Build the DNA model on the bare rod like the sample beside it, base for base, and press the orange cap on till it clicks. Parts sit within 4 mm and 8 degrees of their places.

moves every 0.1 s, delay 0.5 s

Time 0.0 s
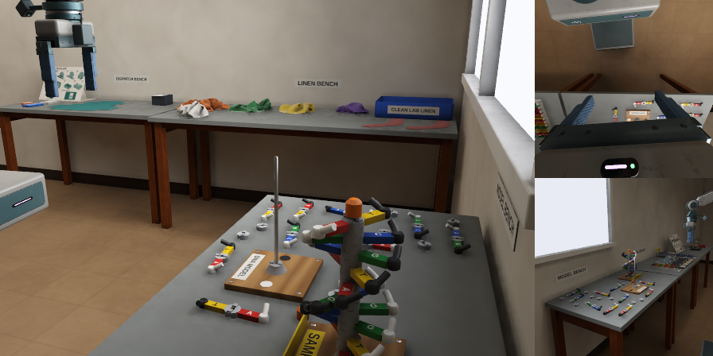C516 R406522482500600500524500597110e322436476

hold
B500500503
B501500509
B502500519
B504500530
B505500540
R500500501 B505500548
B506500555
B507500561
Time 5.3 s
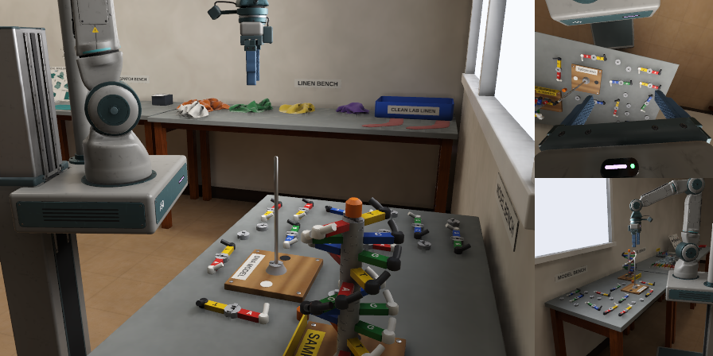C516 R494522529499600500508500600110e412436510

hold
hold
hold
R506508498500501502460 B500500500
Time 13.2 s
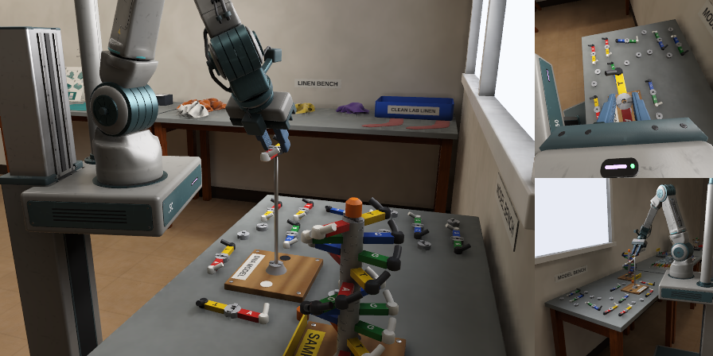C516 R504548475529577558590500456028e449443493

hold
hold
R500510500
R500521500
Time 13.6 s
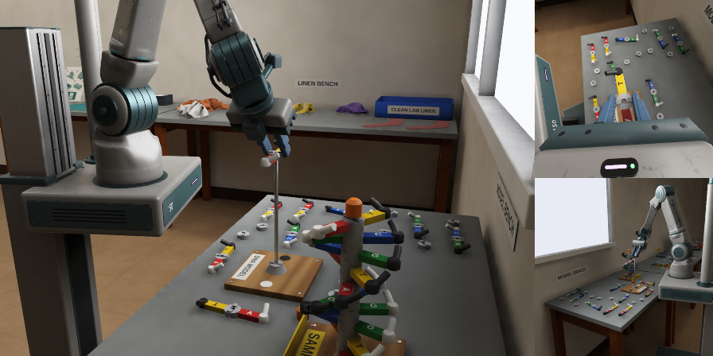C516 R504550475529576558590500455028e451443492

R500534500
R500543500
R500548500
R500550500
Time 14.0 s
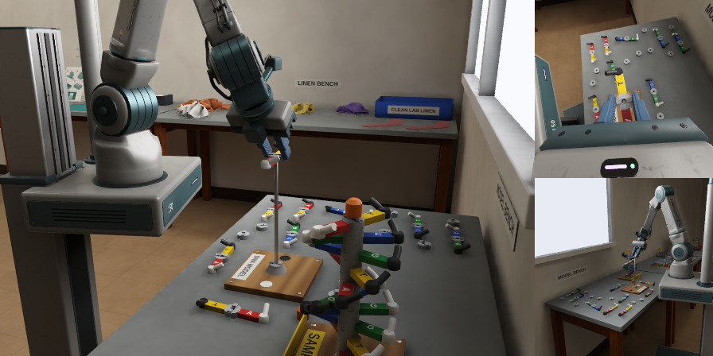C516 R504551475529577558590500455028e452444492

R500550500
R500550500
R501548500
R501544500e526533480
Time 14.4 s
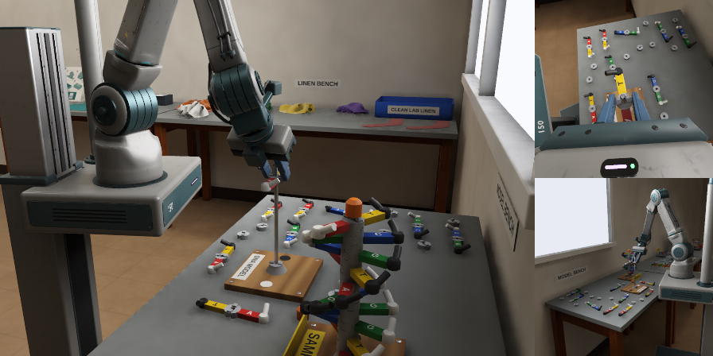C516 R504567475528576558590500456028e463451484

R500537500
R500530500
R500521500
R500513500
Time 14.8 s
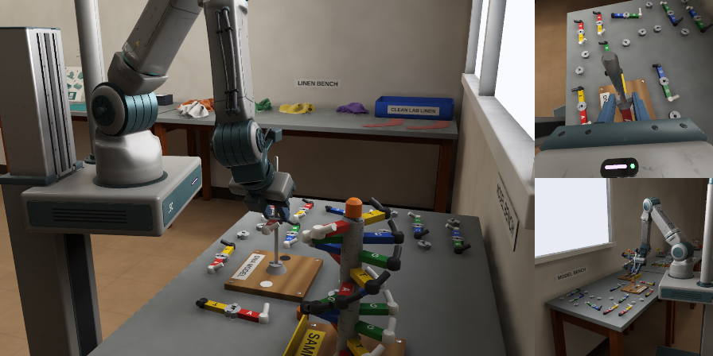C516 R504588475528576558590500456028e476464473

R500506500
hold
hold
R500500500500500499515
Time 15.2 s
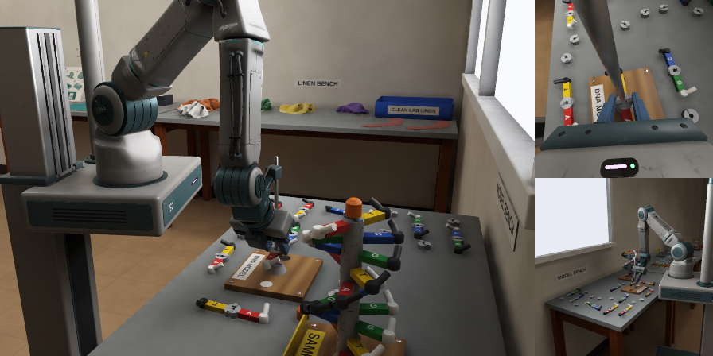C516 R503603475528576558590500455028e483475467

hold
hold
hold
hold
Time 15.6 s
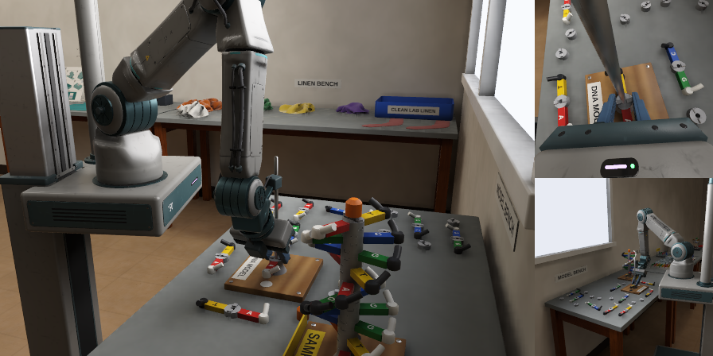C516 R503606475529577558589500455028e484476466

hold
R498489495
R495479489
R493472478500499501500
R495470471500498501500
R505473470500497500500
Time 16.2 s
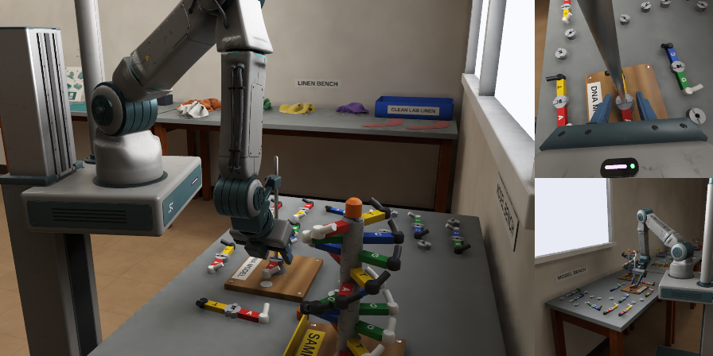C516 R504606475529576558589500455043e483476466

R517478477500497500500
R533481489
R544483503500499500500
R549488520500499500500
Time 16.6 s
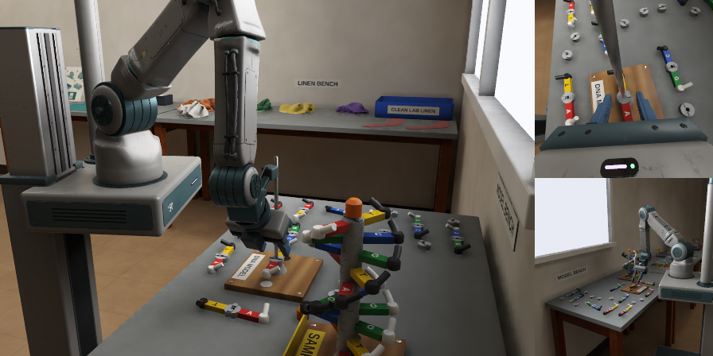C516 R502597469528577558590500456043e478469467

R550495534
R548501543
R544505548500499499500e518504526
R541507550
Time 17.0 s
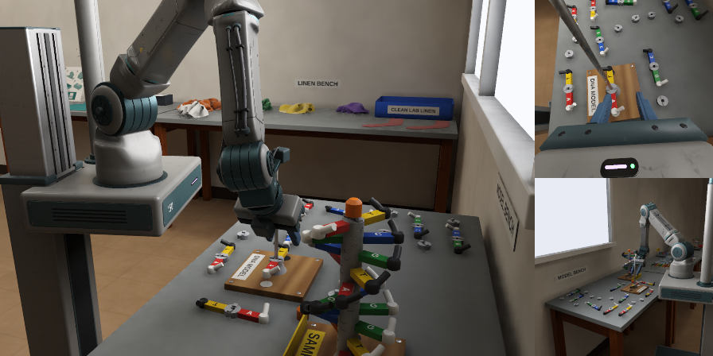C516 R511587461526577559591500459043e479467471

R540508551
R539510550
R538511550
R538513551
